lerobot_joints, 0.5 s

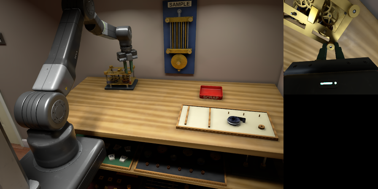R joints -2 60 51 0 69 142, 728 -41 125, 0 0 -100, 64 -77 0, 22. Torso joints 533. Base. Camera -379 -474 592, 84 28 -47, 27 -96 -8
{"j1.pos": -2.1, "j2.pos": 59.6, "j3.pos": 51.1, "j4.pos": -0.1, "j5.pos": 69.5, "j6.pos": 142.4, "grip.pos": 20, "t1.pos": 533.3, "forward.pos": 0.0, "left.pos": 0.0, "turn_left.pos": 0.0}

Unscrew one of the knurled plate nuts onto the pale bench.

{"j1.pos": -2.0, "j2.pos": 59.4, "j3.pos": 51.2, "j4.pos": 0.2, "j5.pos": 69.3, "j6.pos": 85.2, "grip.pos": 0, "t1.pos": 533.3, "forward.pos": -0.1, "left.pos": 0.1, "turn_left.pos": 0.0}
